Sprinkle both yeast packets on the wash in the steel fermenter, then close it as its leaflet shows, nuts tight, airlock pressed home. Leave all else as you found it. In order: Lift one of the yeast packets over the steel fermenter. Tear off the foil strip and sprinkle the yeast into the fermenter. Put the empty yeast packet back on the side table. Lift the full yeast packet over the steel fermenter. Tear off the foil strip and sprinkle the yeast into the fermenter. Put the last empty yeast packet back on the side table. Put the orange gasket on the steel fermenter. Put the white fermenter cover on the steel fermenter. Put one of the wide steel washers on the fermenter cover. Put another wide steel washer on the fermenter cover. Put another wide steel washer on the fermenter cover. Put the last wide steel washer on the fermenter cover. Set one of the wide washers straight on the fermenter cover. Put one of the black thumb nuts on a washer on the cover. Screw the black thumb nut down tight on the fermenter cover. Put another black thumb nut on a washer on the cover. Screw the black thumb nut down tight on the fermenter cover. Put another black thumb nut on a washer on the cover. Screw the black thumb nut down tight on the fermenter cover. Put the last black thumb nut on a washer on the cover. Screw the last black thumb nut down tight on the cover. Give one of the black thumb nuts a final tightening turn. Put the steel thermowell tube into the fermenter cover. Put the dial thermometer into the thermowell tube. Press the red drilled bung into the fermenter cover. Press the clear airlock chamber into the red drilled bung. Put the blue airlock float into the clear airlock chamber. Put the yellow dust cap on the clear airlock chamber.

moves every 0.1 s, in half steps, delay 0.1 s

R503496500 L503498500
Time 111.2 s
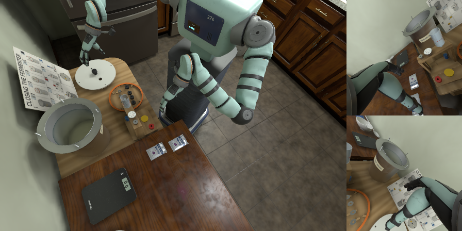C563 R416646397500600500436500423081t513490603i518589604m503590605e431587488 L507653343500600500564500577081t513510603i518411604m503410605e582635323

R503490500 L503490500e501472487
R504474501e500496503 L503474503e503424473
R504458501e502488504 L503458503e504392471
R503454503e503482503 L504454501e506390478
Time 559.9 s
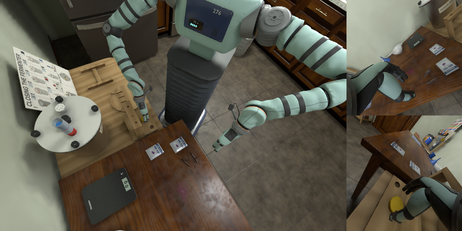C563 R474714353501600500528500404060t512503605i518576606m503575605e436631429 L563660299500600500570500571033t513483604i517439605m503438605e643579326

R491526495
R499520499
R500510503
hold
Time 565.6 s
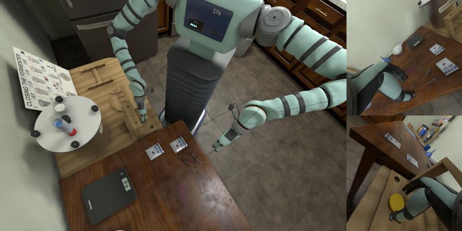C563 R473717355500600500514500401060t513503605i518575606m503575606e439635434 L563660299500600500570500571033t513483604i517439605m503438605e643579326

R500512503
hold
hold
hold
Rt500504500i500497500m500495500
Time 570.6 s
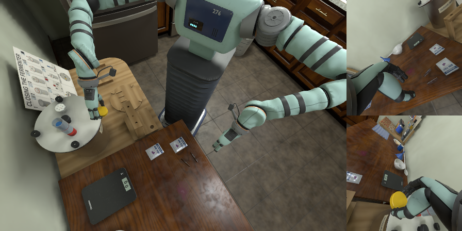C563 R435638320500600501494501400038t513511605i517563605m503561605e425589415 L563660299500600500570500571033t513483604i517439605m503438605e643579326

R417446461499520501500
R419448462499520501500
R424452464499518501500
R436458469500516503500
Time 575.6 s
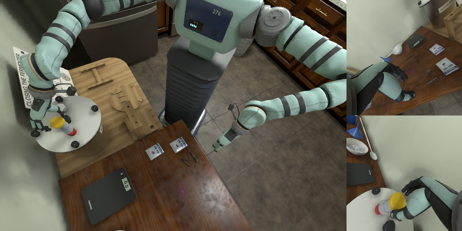C563 R407631306500600500447500415050t513508605i518570605m503570605e434585399 L563660298500600500570500571033t513483604i517439605m503438605e643579326

R504480504
R504480504
R503484505
R502492504
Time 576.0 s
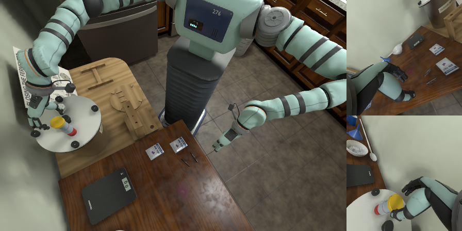C563 R408627306500600500447500415050t513508605i518570605m503571605e433583400 L563660298500600500570500571033t513483604i517439605m503438605e643579326

hold
hold
Rt500505500i500495500m500494500
Rt500510500i500489500m500489500
Rt499511500i500488500m500488500
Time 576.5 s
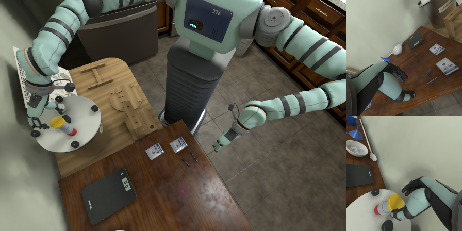C563 R408627306500600500447500415045t513510605i518568606m503568605e433583400 L563660298500600500570500571033t513483604i517439605m503438605e643579326

Rt499511500i500488500m500488500
Rt500510500i500494500m500494500
Rt500504500i500495500m500495500
Rt500505500
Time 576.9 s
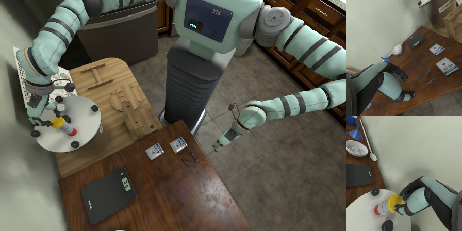C563 R408627307500600500447500415019t513523605i518555606m503555606e433583400 L563660298500600500570500571033t513483604i517439605m503438605e643579326

Rt501511497i500491498m500495499
Rt500503500i500499500m500499500
hold
Rm500501500
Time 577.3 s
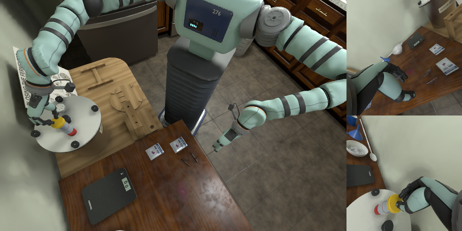C563 R408627307500600500447500415010t513529604i518550605m503552605e433583400 L563660298500600500570500571033t513483604i517439605m503438605e643579326

Rt500498500
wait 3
R502496504
hold
hold
R500506503
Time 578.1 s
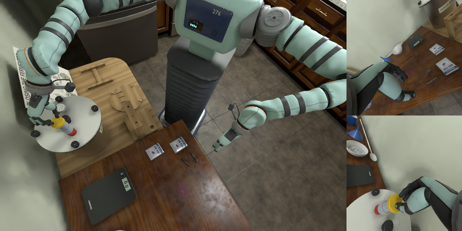C563 R408627307500600500447500415014t513526605i518553606m503552605e433582400 L563660298500600500570500571033t513483604i517439605m503438605e643579326

R500516503
R500518503
R502516504
R500514506
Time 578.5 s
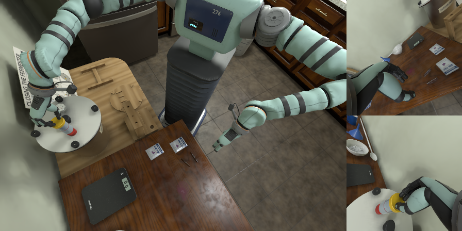C563 R408630306500600500447500415014t513526605i518552605m503552605e433584400 L563660298500600500570500571033t513483604i517439605m503438605e643579326

R499522504
R497528503
R496534504
R495534503
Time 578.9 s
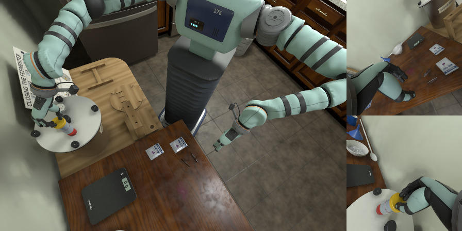C563 R409631307499600499447499415014t513526604i518553605m503553605e434585399 L563660299500600500570500571033t513483604i517439605m503438605e643579326

R495534503
hold
Ri500499500
R495532503
R495524503m500500501
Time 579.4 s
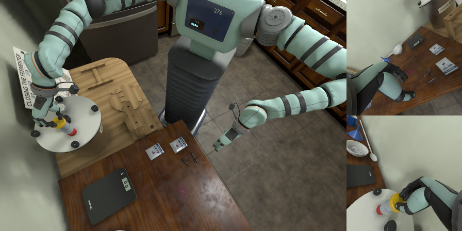C563 R409631307500600498447498415014t513526604i518553605m503553605e434585399 L563660299500600500570500571033t513483604i517439605m503438605e643580326

R495514503
R496502502
R497490503t500500501
R499480504
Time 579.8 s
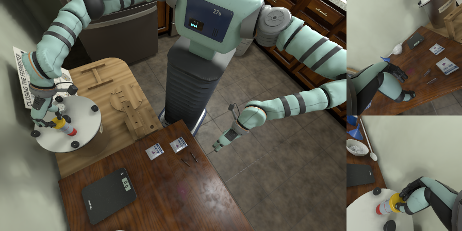C563 R408630306500600500447500415014t513526604i518552605m503552605e434585399 L563660298500600500570500571033t513483604i517439605m503438605e643580326

R502474507
R505480507
Rt500500499m500500499
hold
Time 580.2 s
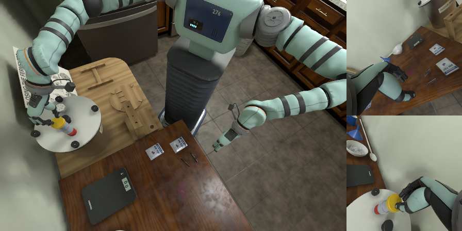C563 R408627307500600500447500415014t513526605i518552605m503552606e433583400 L563660299500600500570500571033t513483604i517439605m503438605e643579326

hold
hold
hold
R499480504t500497500i500504500m500504500
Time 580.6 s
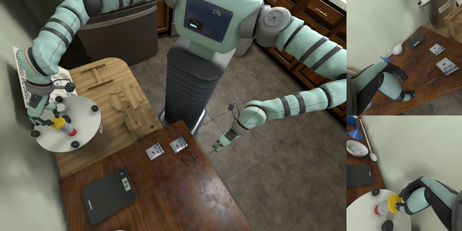C563 R408627307500600500447500415014t513526604i518552605m503552605e433583400 L562660298500600500570500571033t513483604i517439605m503438605e643579326

R503462508t500491500i500509500m500509500
R520460526t500486500i500514500m500514500
R538466545t500483500i500517500m500517500
R553478567t500482500i500518500m500518500e464472570
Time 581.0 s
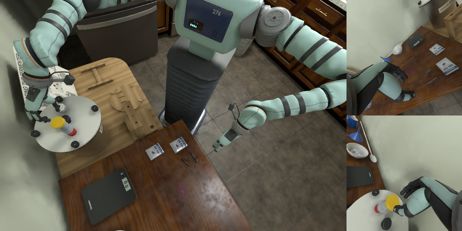C563 R411621310499600500447500415034t513516604i518563605m503563605e431580403 L563660298500600500570500571033t513483604i517439605m503438605e643579326

R565490583t500485500i500515500m500515500
R573494590t500490500
R574494588m500504500
R574494588
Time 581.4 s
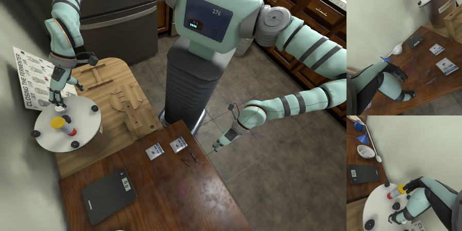C563 R425618327499600499447499415068t513499605i518580606m503580605e424574419 L563660299500600500570500571033t513483604i517439605m503438605e643579326

R573494587
R567496579
R557496568
R542496552
